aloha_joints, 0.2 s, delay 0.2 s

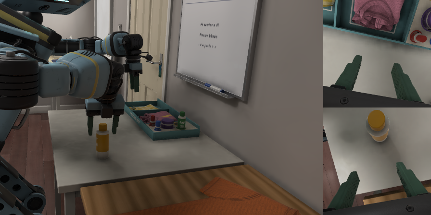R joints 102 93 -77 140 101 -75 -43, 312 -318 915, 0 30 -95, 100 -2 -1, 64. L joints 115 22 -78 92 -97 99 -112, 539 77 963, 9 -1 -100, -1 -100 1, 52. Torso joints 393. Base. Camera 130 -1210 1248, 38 89 -26, 92 -37 7
[2.004, 0.385, -1.359, 1.604, -1.695, 1.725, -1.953, 0.47, 1.779, 1.616, -1.338, 2.439, 1.755, -1.311, -0.756, 0.58, 0.393, 0.000, 0.000, 0.000]

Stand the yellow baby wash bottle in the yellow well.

[2.000, 0.610, -1.312, 1.813, -1.622, 1.776, -1.963, 0.47, 1.763, 1.574, -1.344, 2.458, 1.706, -1.287, -0.648, 0.58, 0.393, 0.000, 0.000, 0.000]
